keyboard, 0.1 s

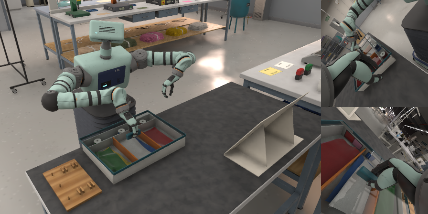R -135 765 1073, 3 100 0, 59 -2 -81, 12, tips 13 27 104, 20 51 106, 3 53 105. L 40 687 1334, 0 100 0, 78 0 63, 17, tips 12 -24 104, 18 -54 105, 3 -55 105. Base. Camera 856, 0 50 87, 100 0 0

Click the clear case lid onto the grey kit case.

R> x12 L> x1
